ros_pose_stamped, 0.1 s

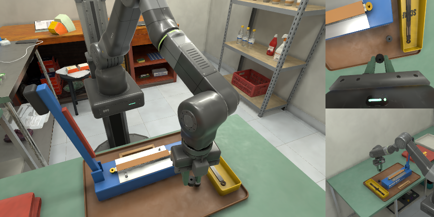R 694 63 115, 0 0 -100, 22 98 0, 25. Base. Camera 928 -133 573, -73 35 -59, 44 90 -1
pose: {position: {x: 0.6943, y: 0.0632, z: 0.1154}, orientation: {x: 0.111, y: 0.994, z: 0.000, w: 0.001}}
gripper: {position: 0.0249}
base: {forward: 0.0000, left: 0.0000, turn_left: 0.000}

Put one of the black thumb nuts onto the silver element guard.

pose: {position: {x: 0.6666, y: 0.0253, z: 0.1217}, orientation: {x: 0.020, y: 1.000, z: -0.001, w: 0.000}}
gripper: {position: 0.0189}
